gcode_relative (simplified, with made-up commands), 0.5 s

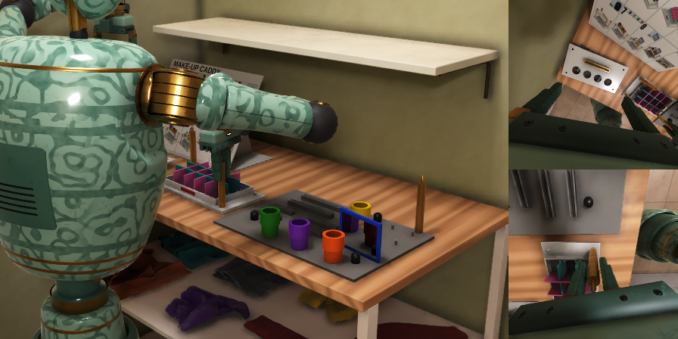R 368 -157 100, 0 0 -100, -100 9 0, 24. L 575 312 320, 0 0 -100, 0 -100 0, 110. Base. Camera -1055 -1008 685, 83 44 -33, 47 -88 -1

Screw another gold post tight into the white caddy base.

T1 G91 G1 X0.0 Y0.0 Z0.0 A0.0 B0.0 C0.0 S0.3
